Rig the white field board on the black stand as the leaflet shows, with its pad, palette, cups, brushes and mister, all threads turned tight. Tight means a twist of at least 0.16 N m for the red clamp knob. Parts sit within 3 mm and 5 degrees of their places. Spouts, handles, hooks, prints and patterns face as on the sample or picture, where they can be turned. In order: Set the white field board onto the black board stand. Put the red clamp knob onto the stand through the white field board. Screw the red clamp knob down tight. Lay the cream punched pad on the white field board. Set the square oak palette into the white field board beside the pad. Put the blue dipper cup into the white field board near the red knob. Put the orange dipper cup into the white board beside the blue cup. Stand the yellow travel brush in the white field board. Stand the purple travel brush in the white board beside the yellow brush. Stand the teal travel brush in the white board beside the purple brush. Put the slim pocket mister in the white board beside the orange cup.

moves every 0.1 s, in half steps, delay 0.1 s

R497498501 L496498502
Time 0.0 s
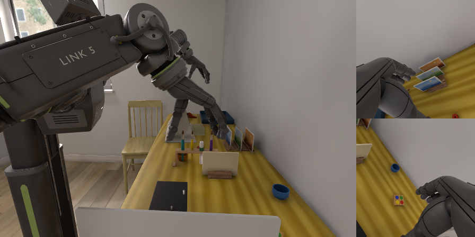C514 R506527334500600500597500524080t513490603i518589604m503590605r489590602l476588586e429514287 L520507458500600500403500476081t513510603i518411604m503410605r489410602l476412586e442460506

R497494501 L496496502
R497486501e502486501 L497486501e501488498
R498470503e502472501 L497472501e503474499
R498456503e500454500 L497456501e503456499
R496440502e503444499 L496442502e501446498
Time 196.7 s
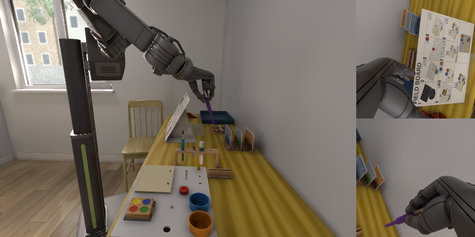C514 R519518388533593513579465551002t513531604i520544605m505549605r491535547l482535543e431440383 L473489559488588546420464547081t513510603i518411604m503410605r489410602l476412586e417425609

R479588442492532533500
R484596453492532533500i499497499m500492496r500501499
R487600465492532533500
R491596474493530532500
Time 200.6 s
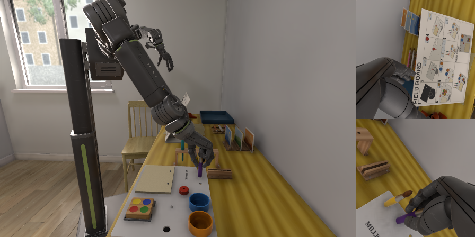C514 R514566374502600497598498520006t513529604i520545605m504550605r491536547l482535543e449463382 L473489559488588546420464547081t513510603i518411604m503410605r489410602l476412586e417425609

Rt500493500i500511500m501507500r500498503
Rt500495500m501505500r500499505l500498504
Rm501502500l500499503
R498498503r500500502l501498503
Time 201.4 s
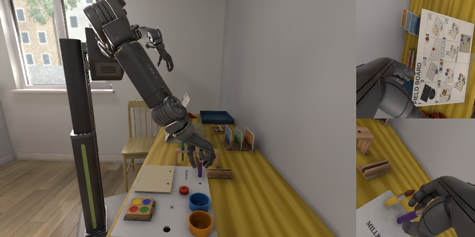C514 R514566374502600497598498521023t513522604i520557605m505557605r492534553l482533549e450463382 L473489559488588546420464547081t513510603i518411604m503410605r489410602l476412586e417425609

R497494501
R497484501
R497468501r500500501
R496448502
R496432502
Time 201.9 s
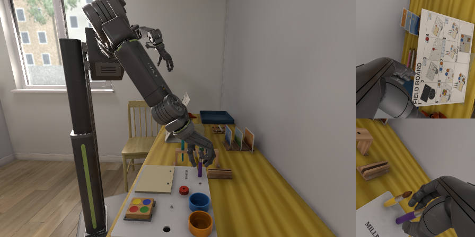C514 R514565374502600497598498521023t513522604i520557605m505557605r492534555l482533550e449462382 L473489559488588546420464547081t513510603i518411604m503410605r489410602l476412586e417425609

R495422504501498498500
R494422506500490500500t500499500
R493428510502482501500e493444510
R490440515502472501500
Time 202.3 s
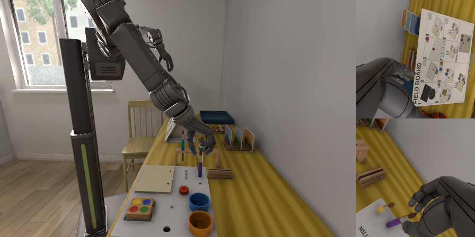C514 R514553374503600497598498522023t513522604i520557605m505557605r492534555l482533550e446452382 L473489559488588546420464547081t513510603i518411604m503410605r489410602l476412586e417425609

R487454523503462502500
R483472525503458502500
R481490528502454504500
R481506528501454503500
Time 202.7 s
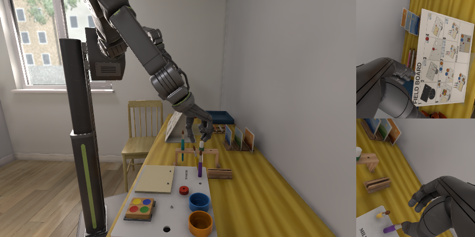C514 R513545377502600498592499539023t512521604i520557605m505557605r492534555l482533550e446446384 L473489559488588546420464547081t513510603i518411604m503410605r489410602l476412586e417425609

R482518527501456503500
R485524522502462501500
R490522515502472501500
R493516510502482501500
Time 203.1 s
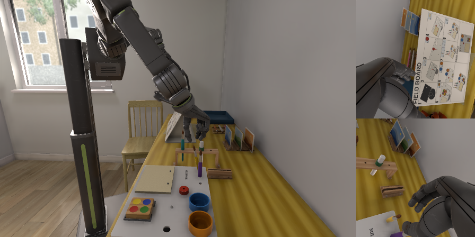C514 R510548381501600499580500560024t512521604i520557605m505557605r492534555l482533550e448448384 L473489559488588546420464547081t513510603i518411604m503410605r489410602l476412586e417425609

hold
hold
R496498502500498500500
hold
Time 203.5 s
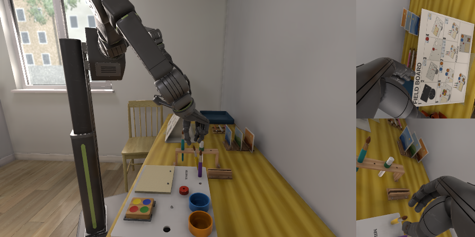C514 R510550382500600500575500566024t512521604i520557605m505557605r492534555l482533550e449450384 L473489559488588546420464547081t513510603i518411604m503410605r489410602l476412586e417425609

R497498501
hold
R498504499
R500512500
R500526500
R503542499
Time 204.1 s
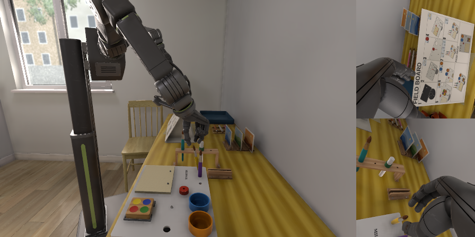C514 R510550382500600500575500566024t512521604i520557605m505557605r492534555l482533550e450451384 L473489559488588546420464547081t513510603i518411604m503410605r489410602l476412586e417425609

R503548499
R503546499
R503532499
R499518502
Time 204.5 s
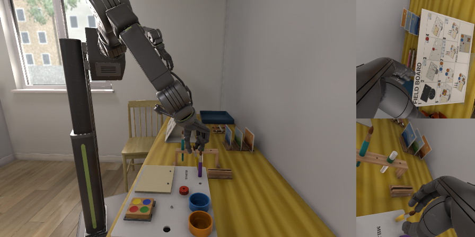C514 R511558382500600500575500566024t512521604i520557605m505557605r492534555l482533550e452457383 L473489559488588546420464547081t513510603i518411604m503410605r489410602l476412586e417425609

hold
hold
Rt500504500i500496500m500495500
hold
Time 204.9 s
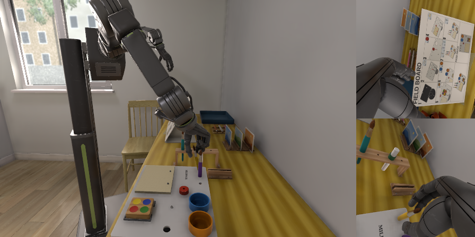C514 R511560382500600500575500566024t512521604i520557605m505557605r492534555l482533550e453459383 L473489559488588546420464547081t513510603i518411604m503410605r489410602l476412586e417425609

Rt500504500i500496500m500495500
Rt500504500i500496500m500495500
Ri500496500m500495500
Rt500503500i500496500m500495500
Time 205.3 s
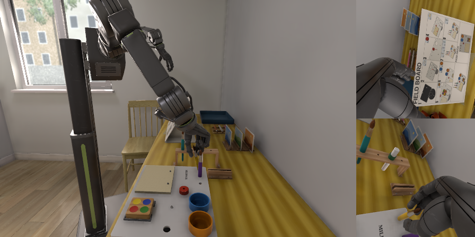C514 R511560382500600500575500566013t513526604i520552605m505551605r492534555l482533550e453459383 L473489559488588546420464547081t513510603i518411604m503410605r489410602l476412586e417425609

Rt500504500i500495500m500495500
Ri500495500m500495500
Rt500504500i500495500m500495500
Rt500504500i499495500
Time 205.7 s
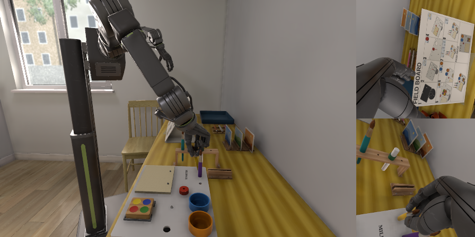C514 R511560382500600500575500566003t513530604i520547605m505545606r492534555l482533550e453459383 L473489559488588546420464547081t513510603i518411604m503410605r489410602l476412586e417425609

R497498501t500504500i499499499
Rt500503499i499498499m500498499
Rt501507497i499496498m500496497r500500498l500500498
Ri499495498l501500498
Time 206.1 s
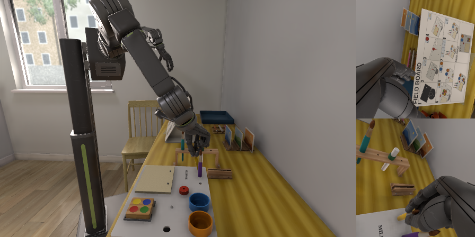C514 R511560382500600500575500566000t513532605i520545606m505542606r492534555l482533550e453459383 L473489559488588546420464547081t513510603i518411604m503410605r489410602l476412586e417425609

Rm500497499r500500497l501500498
Rt500503499i499496499m500499500l501500498
Rr500500498l500500498
Rr500500498
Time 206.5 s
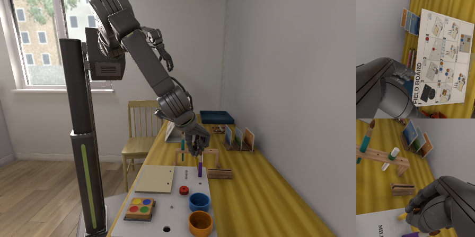C514 R511560382500600500575500566000t513534603i521544605m505540604r492534553l483533548e453459383 L473489559488588546420464547081t513510603i518411604m503410605r489410602l476412586e417425609

Rr500501498l500501499
hold
R499498502
R502498501
R506498502
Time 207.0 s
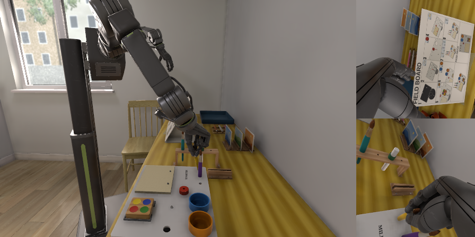C514 R511560382500600500575500566000t513533604i520544606m505540604r492535550l482534546e453459383 L473489559488588546420464547081t513510603i518411604m503410605r489410602l476412586e417425609

R508498503
R509498504
R511498502
R511498502
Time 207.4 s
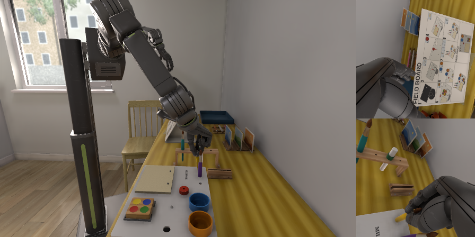C514 R513560382500600500575500566000t513533604i520544605m505540604r492535550l482534546e453459384 L473489559488588546420464547081t513510603i518411604m503410605r489410602l476412586e417425609

R508498503
R506498502
R503498502
hold
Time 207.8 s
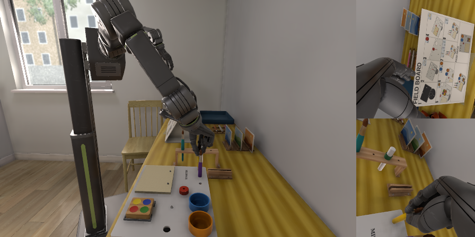C514 R514560382500600500575500566000t513534604i520544605m505540604r492535550l482534546e454460384 L473489559488588546420464547081t513510603i518411604m503410605r489410602l476412586e417425609

hold
hold
R497498501500498500500
Rt500499500i499501500m500503501r500500501l500500501
R497500501t500493501i500507500m501511501r500499503l500499502
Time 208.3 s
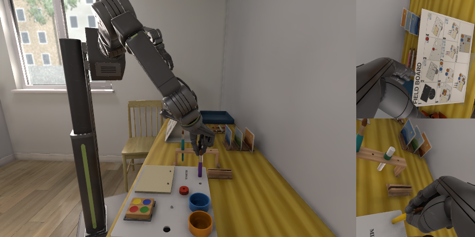C514 R515560382500600500575500566000t513534604i520544605m505540604r492535550l482534546e454460384 L473489559488588546420464547081t513510603i518411604m503410605r489410602l476412586e417425609

R497500501500502500500t500489501i500512500m500516501r500499504l500499503
Rt500490501i500511500m500515501r500499504l500499503
R497502501i499508499m500512500r500500502
Rr500500501
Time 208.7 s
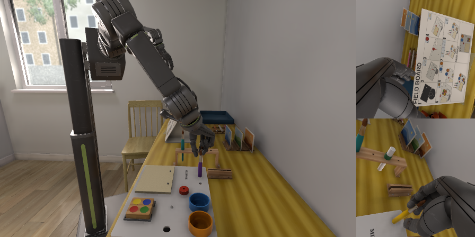C514 R515560382500600500575500566017t512524605i521556606m505554605r492534554l482533549e454461384 L473489559488588546420464547081t513510603i518411604m503410605r489410602l476412586e417425609

Rm501505500
Rm501503501
Ri499498500m501502501
Ri499497500m501501501
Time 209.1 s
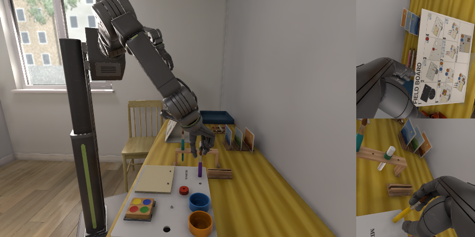C514 R515560382500600500575500566025t513522605i520561605m505559604r492534555l482533550e454461384 L473489559488588546420464547081t513510603i518411604m503410605r489410602l476412586e417425609

Ri498496500m501500501
Ri498496500
Ri499496499m501500501
Rt500503500i499496500m500499501
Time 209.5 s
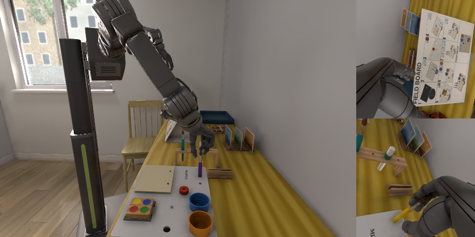C514 R515560382500600500575500566024t513522605i520559606m505558605r492534555l482533550e454461384 L473489559488588546420464547081t513510603i518411604m503410605r489410602l476412586e417425609

Rt500505500i500494500m500496501
Rm500495500
Rt500502499i500498499m500499499
Rt500507498i499496499m500497499r500500499l500500499
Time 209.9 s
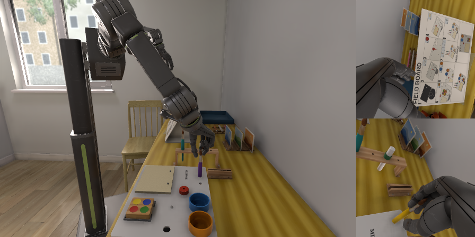C514 R515560382500600500575500566015t513526605i520555606m505553605r492534555l482533550e454461384 L473489559488588546420464547081t513510603i518411604m503410605r489410602l476412586e417425609

Rt501508498i499496499m500497499r500500497l501500498
R498498503
Rr500500498l501501498
Rt499494502i500500501m501502502r500500502l500500502
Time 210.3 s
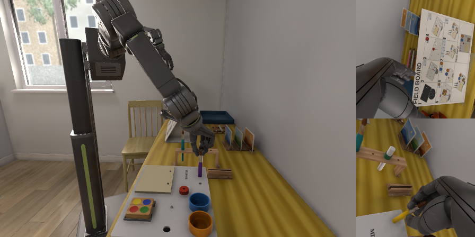C514 R515560382500600500575500566005t513533603i520551605m505550604r492534553l482533548e454461384 L473489559488588546420464547081t513510603i518411604m503410605r489410602l476412586e417425609

Rm501503502
Rl500500502
Rt500498500m501502501r500500501l500500501
hold
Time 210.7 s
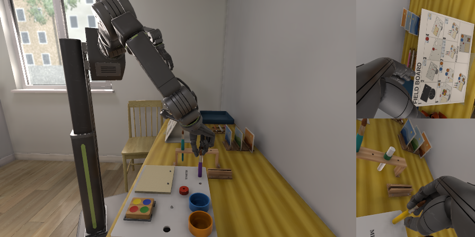C514 R515560382500600500575500566011t512528605i520552606m505551605r492533555l482533550e454461384 L473489559488588546420464547081t513510603i518411604m503410605r489410602l476412586e417425609

Rm500502501
hold
Ri499498499m500502500
hold
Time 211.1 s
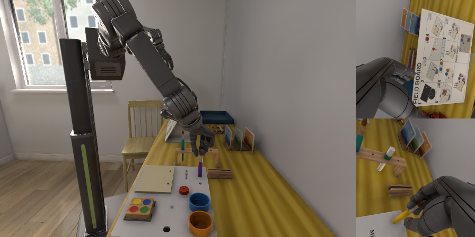C514 R515560382500600500575500566012t513527604i521553606m505551606r492533555l482533550e454461384 L473489559488588546420464547081t513510603i518411604m503410605r489410602l476412586e417425609

hold
Ri499498499
R496500499m501502501
R494500498
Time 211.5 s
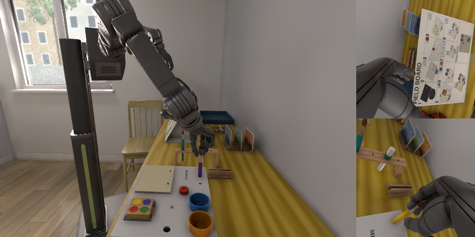C514 R515560382500600500575500566012t513527604i520552605m505552605r492533555l482533550e454461384 L473489559488588546420464547081t513510603i518411604m503410605r489410602l476412586e417425609

R493500496
R492498494
R492498494
R492500494
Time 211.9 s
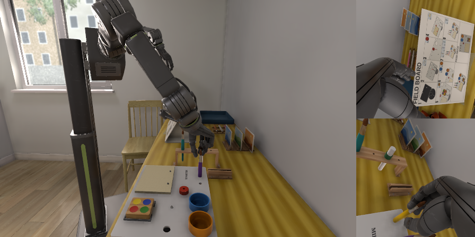C514 R514560382500600500575500566012t513527604i520552605m505552605r492533555l482533550e454461384 L473489559488588546420464547081t513510603i518411604m503410605r489410602l476412586e417425609

R493500496i498498500
Ri498497500
hold
Ri499497499
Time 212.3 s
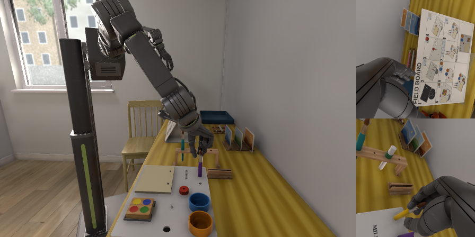C514 R513560381500600500575500566012t513527604i520552606m505552605r492533555l482533550e454460384 L473489559488588546420464547081t513510603i518411604m503410605r489410602l476412586e417425609

hold
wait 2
R499502502
R501506503
R501508503
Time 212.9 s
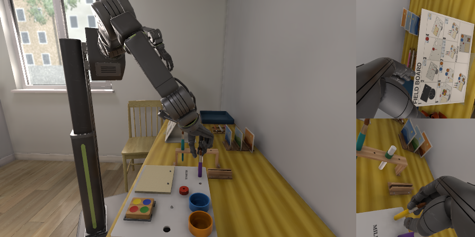C514 R513560381500600500575500566012t513527604i520552605m505552605r492533555l482533550e454461384 L473489559488588546420464547081t513510603i518411604m503410605r489410602l476412586e417425609

R502510504
R501508506
R503510507
R503510507
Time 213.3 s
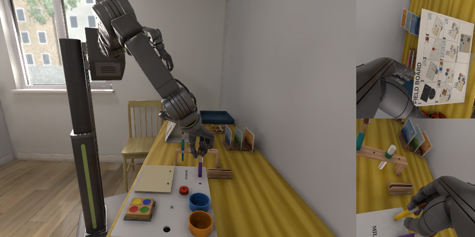C514 R514561381500600500575500566010t513527604i519550605m505551604r492533555l482533550e455462384 L473489559488588546420464547081t513510603i518411604m503410605r489410602l476412586e417425609

R504510505m501504502
R504506505i500501500m500502501
Ri501502501m500499500
hold
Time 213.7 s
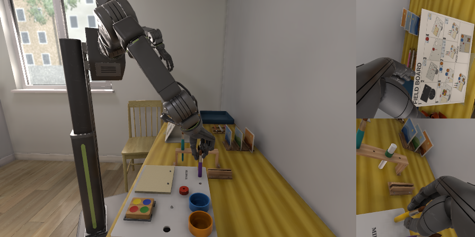C514 R515563382500600500575500566012t513527604i519550605m506554606r492533555l482533550e455463384 L474489559488588546420464547081t513510603i518411604m503410605r489410602l476412586e417425609

Rm500499499
hold
hold
hold
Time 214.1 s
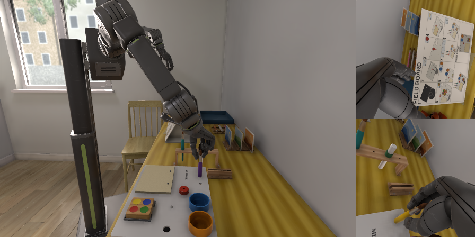C514 R515563382500600500575500566012t513527604i520552606m506552605r492533555l482533550e455463384 L473489559488588546420464547081t513510603i518411604m503410605r489410602l476412586e417425609

hold
R497494501t500498500i500501499m500501500
R497490501t500495500i500505499m500505500
R496478502t500495500i500505500
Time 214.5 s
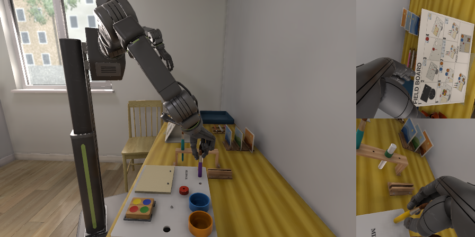C514 R515563382500600500575500566012t513527604i520552605m506552605r492533555l482533550e455463384 L474489559488588546420464547081t513510603i518411604m503410605r489410602l476412586e417425609

R498468503
R496448502
R497434501
R497432501
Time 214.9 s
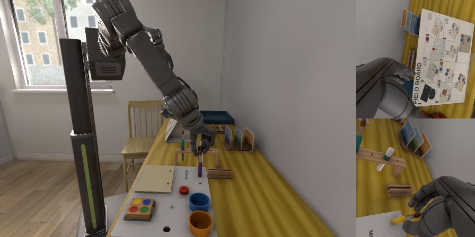C514 R515558382500600500575500566022t512522604i520556605m506557605r492533555l482533550e454459384 L473489559488588546420464547081t513510603i518411604m503410605r489410602l476412586e417425609

R496442502
R497462501
R497480501
hold
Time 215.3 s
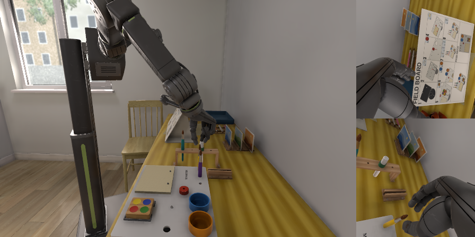C514 R515549382500600500575500566022t512522604i520556605m506557605r492533555l482533550e452452384 L473489559488588546420464547081t513510603i518411604m503410605r489410602l476412586e417425609

hold
hold
hold
hold
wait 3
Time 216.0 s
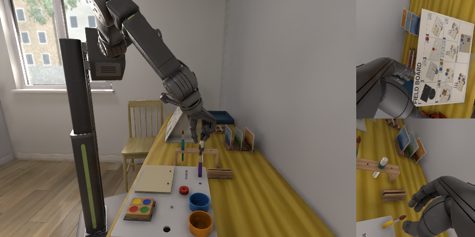C514 R515548382500600500575500566022t512522604i520556605m506557605r492533555l482533550e451451384 L473489559488588546420464547081t513510603i518411604m503410605r489410602l476412586e417425609

R494492516t500496500i500504500m500504500
R489486534
R479476563
R472472592
R466474615
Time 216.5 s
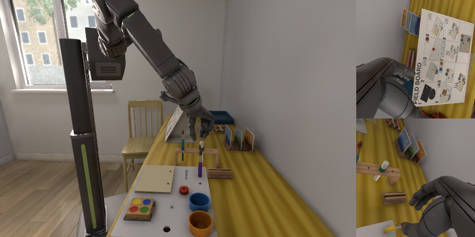C514 R514547386500600500575500566029t512519604i520560605m506561605r492533555l482533550e450449384 L474489559488588546420464547081t513510603i518411604m503410605r489410602l476412586e417425609

R461484630
R459498636
R459512636
R461528630
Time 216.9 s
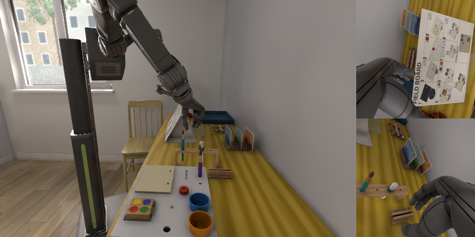C514 R508544408500600499575500566029t512518604i520560605m506561605r492533555l482533550e448442386 L473489559488588546420464547081t513510603i518411604m503410605r489410602l476412586e417425609

R464540618
R471540594
R479532568
R486520542
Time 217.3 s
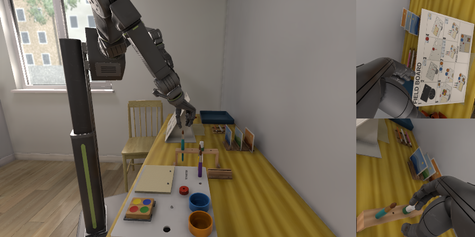C514 R503550425500600500575500566029t512518604i520560605m506561605r492533555l482533550e449447385 L473489559488588546420464547081t513510603i518411604m503410605r489410602l476412586e417425609

hold
hold
hold
hold
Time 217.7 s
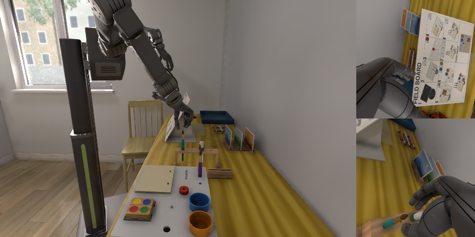C514 R502552430500600500575500566029t512518604i520560605m506561605r492533555l482533550e450450384 L473489559488588546420464547081t513510603i518411604m503410605r489410602l476412586e417425609

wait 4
R497500501
hold
hold
hold
R499508502
R499520502
R497538501
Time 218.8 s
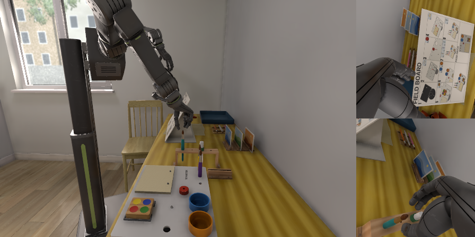C514 R502553430500600500575500566029t512518604i520560605m506561605r492533555l482533550e450451384 L473489559488588546420464547081t513510603i518411604m503410605r489410602l476412586e417425609

R497552501t500502500i500497500m499498500
R497562501t500505500i500495500m499496500
R497562501i500495500m500496500
R497552501t500504500i500495500m500496500
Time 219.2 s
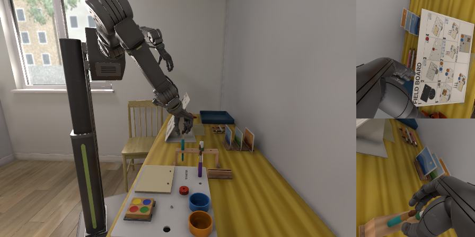C514 R502560430500600500575500566025t512520604i520558605m505559605r492533555l482533550e451458383 L473489559488588546420464547081t513510603i518411604m503410605r489410602l476412586e417425609

R499538502498498499500t500504500i500495500m500496500
R497522501i500495500m500496500
R496510502t500503500i500495500m500496500
Rt500504500i500495500m500496500
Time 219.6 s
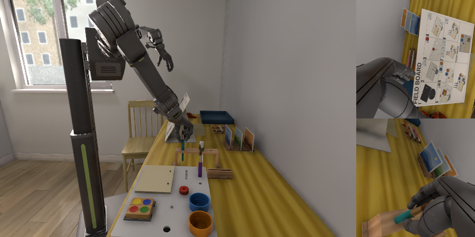C514 R502568430500600500575500567014t513526604i520551605m505553605r492533555l482533550e453465383 L473489559488588546420464547081t513510603i518411604m503410605r489410602l476412586e417425609

Ri500494500m500496500
Rt500504500i500494500m500495500
Rt500501500i500497500m500499500
Rt501506498i499498498m500499499l500500499
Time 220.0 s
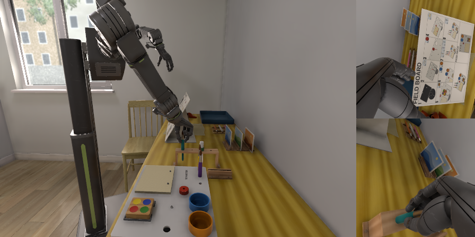C514 R502568430500600500574500567007t513528605i520546606m505550605r492533555l482533550e453465383 L473489559488588546420464547081t513510603i518411604m503410605r489410602l476412586e417425609

Rt501511496i499497498m500497498r500500498l500500498
Rt501512496i499496498m500495498l501500498
Rm500494497r500500497l501500498
Ri499496498m500493497l501500498
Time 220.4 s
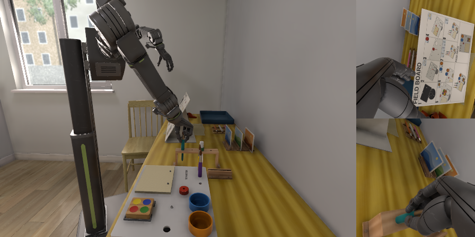C514 R502568430500600500574500567005t513530604i520545605m505551605r492533554l482533548e453465383 L473489559488588546420464547081t513510603i518411604m503410605r489410602l476412586e417425609

R497488501m499492497r500500498l500500498
R497476501r500500498l500500498
R497456501
R496436502i499498500r500500498l500500498
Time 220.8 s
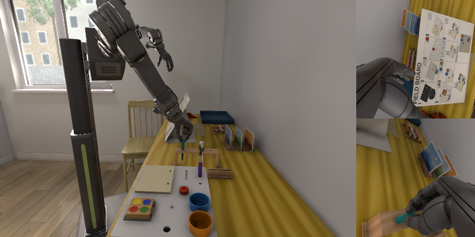C514 R502567430500600500575500567004t513530604i520543604m505550605r492533551l483533546e452464383 L473489559488588546420464547081t513510603i518411604m503410605r489410602l476412586e417425609

R497418501499502497500
R496404499497504493500
R497388493496510485500t500510497i499497499r499501499l500501499
R496378485493516478500
